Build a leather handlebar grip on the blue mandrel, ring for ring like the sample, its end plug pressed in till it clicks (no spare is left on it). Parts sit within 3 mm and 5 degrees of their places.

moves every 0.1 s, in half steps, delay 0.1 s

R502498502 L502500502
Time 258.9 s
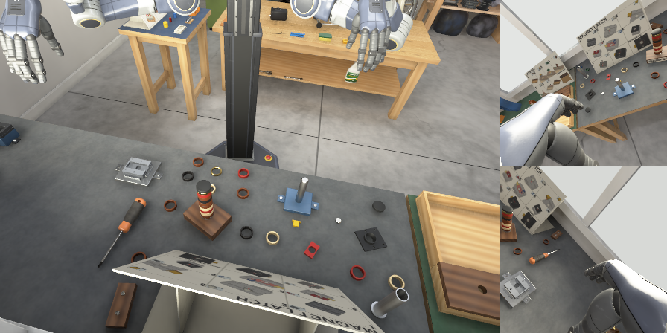C550 R387591402500600500504500400096t515488623i521606624m504606625r487607622l472604602e378591485 L577590427500600500496500600096t515512623i521394624m504394625r487393622l472396602e624595478

B503503499
B510510497
L502500500 B520519494
B529527490
B536534488
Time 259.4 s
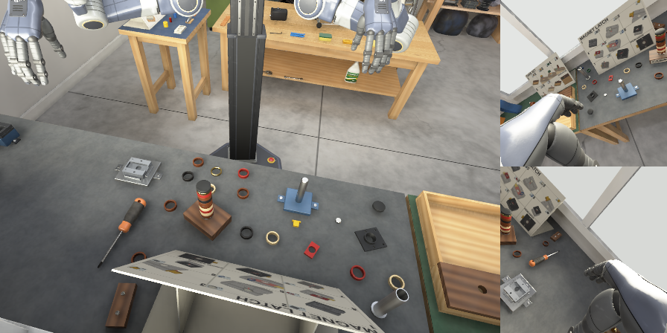C550 R391591399501600500503500400096t515488623i521606624m504606625r487607622l472604602e383591482 L581590421501600500497500600096t515512623i521394624m504394625r487393622l472396602e628595473

B541538487
B544540486
B544540486
R496500506 B541538487
B536534488
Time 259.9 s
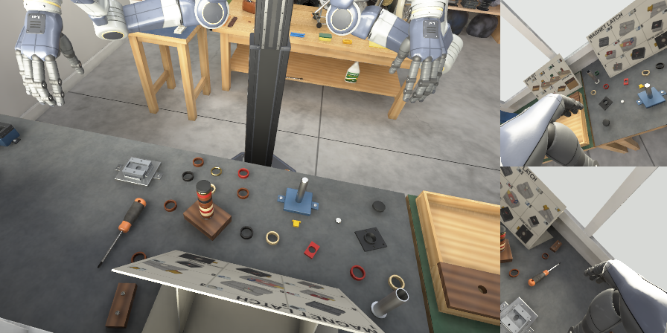C550 R408591381500600500498500400096t515488623i521606624m504606625r487607622l472604602e402591466 L599591393500600500502500600096t515512623i521394624m504394625r487393622l472396602e647595444

B529528490
B520519493
L496496508 B510510497
hold
hold
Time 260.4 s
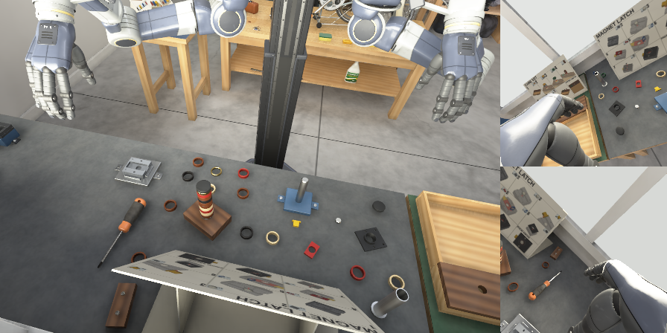C550 R416591372500600500495500400096t515488623i521606624m504606625r487607622l472604602e414591456 L608591379500600500505500600096t515512623i521394624m504394625r487393622l472396602e658595427

hold
hold
hold
hold
hold
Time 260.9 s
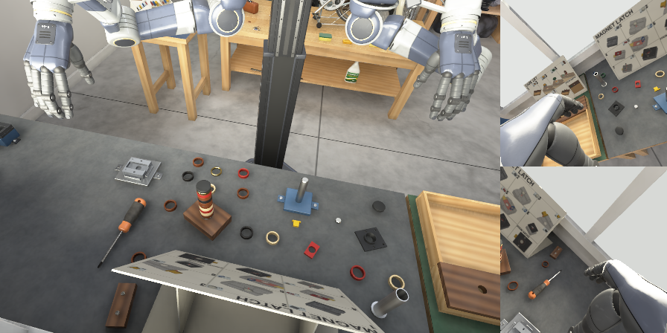C550 R415591372500600500495500400096t515488623i521606624m504606625r487607622l472604602e414591456 L607591380500600500505500600096t515512623i521394624m504394625r487393622l472396602e658595427

hold
hold
hold
Lm500501500
Li498500500m500515500r500508501l500501501
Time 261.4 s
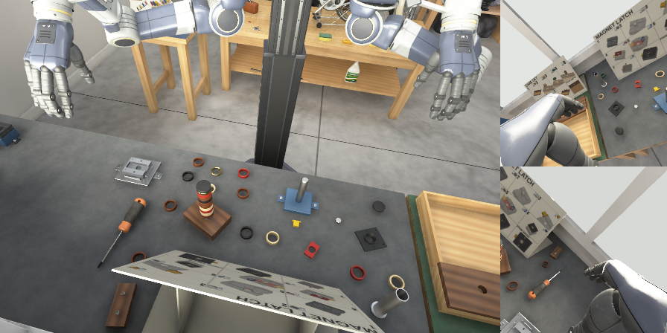C550 R415591373500600500495500400096t515488623i521606624m504606625r487607622l472604602e414591456 L607590380500600500505500600096t515512623i521394624m504394625r487393622l472396602e658595427

Li496500500m500547485r500538496l502520507
Li495500500m501555465r502563471l505552498
Lm502541453r502553450l507562471
Li498500500m502517465r502526452l505541452
Lm501505483r501505473l502514462
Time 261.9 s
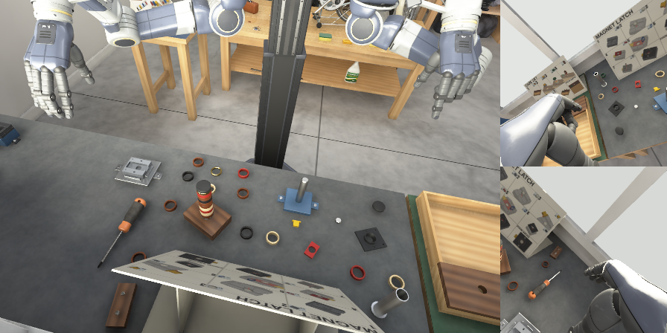C550 R415591373500600500495500400096t515488623i521606624m504606625r487607622l472604602e414591456 L607590380500600500505500600072t515512623i516396624m505454584r489459583l478458589e658595427

Ll500500483
hold
Rm500499500 Lm500500499r500499499l500499498
Ri498500500m500485500r500492501l500499501 Lr500499499l501499499
Ri496500500m500453485r500462496l502480507 Ll501499499
Ri495500500m501445465r502437471l505448498
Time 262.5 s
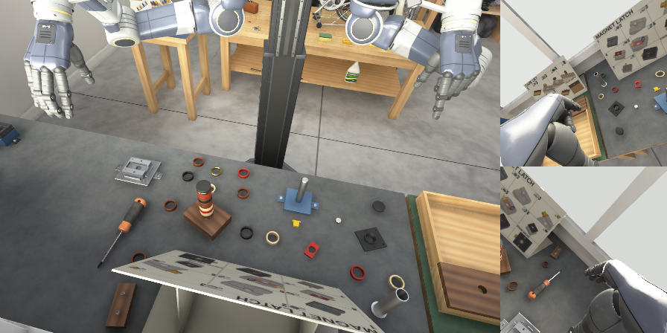C550 R415591373500600500495500400096t515488623i521606624m504602625r487605622l472604602e414591456 L607590380500600500505500600072t515512623i515394624m506456574r490460566l478461560e658595427

Rm502459453r502447450l507438471
Ri498500500m502483465r502474452l505459452
Rm501495483r501496473l502486462
Rl500500483
hold
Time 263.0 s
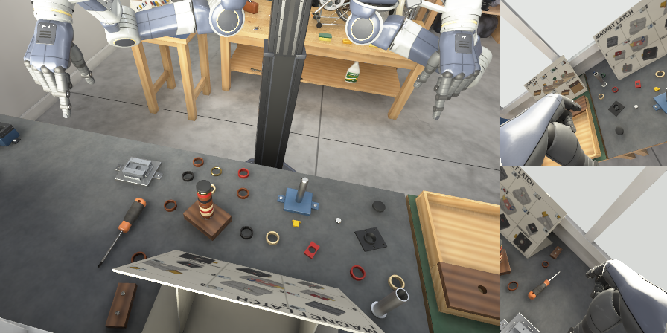C550 R415591373500600500495500400072t515488623i516605624m506544576r490540569l478538565e414591456 L607590380500600500505500600072t515512623i515394624m506456574r490460566l479461560e658595427

R504508496500500498500t500508501i500492501m500500499r500500499l501501498 L498504494t500492502i500508502e502498502
R508522486500502496500t500512501i500489501r500500499 L495512476t500488501i500511501e504490506
R513542472498504492500t500513501i500487501 L491520456500498502500t500489501i500512501e508480510
R519562460496506488500t500511497i499487491l500500499 L485530436t500489500i500511500e510468510
R521574450496508484500t500511491i500486486 L482536422498498502500t500489500i500512500e502474496
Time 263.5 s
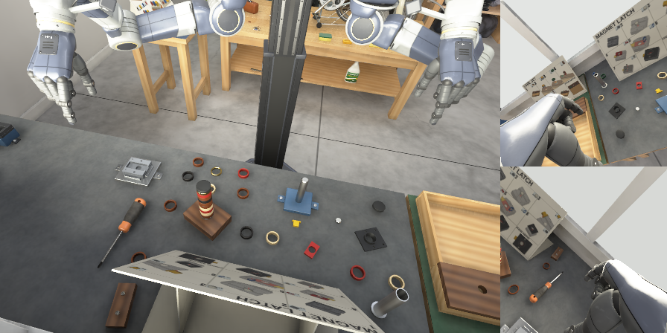C550 R417596369504600500494500400055t515499624i516594625m506544574r490540566l479539560e415594454 L605593374500600501505499600055t515501625i516406625m506456574r490460566l479461560e659593428

R523578445498508484500t501513483i501488484 L480538416498496504500t500488500i500512500e487494474
R523580445498508484500i501492490 L478540414t500490500i500505500e475508459
R523582447496508484500t500504492i501497496 L478542412498498502500t500497500i500504500e471510457
R525582447496508484500t499504497i500498499 L480540414498498502500t500497500e463522451
R525580447496508484500t499502500i500497499 L480540414498496502500t500493499i500510499m500500499r500500499l500500499e459530451
